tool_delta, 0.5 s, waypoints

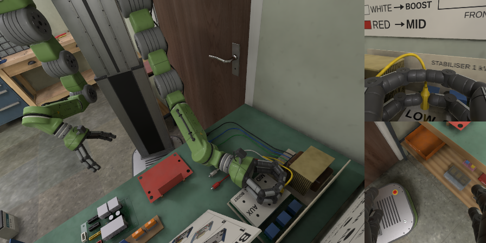R -429 507 435, 55 83 -5, -15 4 -99, 126, tips 18 -74 147, 18 74 147, -18 74 147, -18 -74 147. L 181 490 212, 79 -3 -61, -61 0 -79, 0, tips 18 5 129, 18 -4 129, -18 -11 131, -18 11 131. Base. Camera 560, -13 67 73, 98 19 0

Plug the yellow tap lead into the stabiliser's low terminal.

R500500500 L506498480500499500520t500514503i500487502m500491500r500509500 B500500500
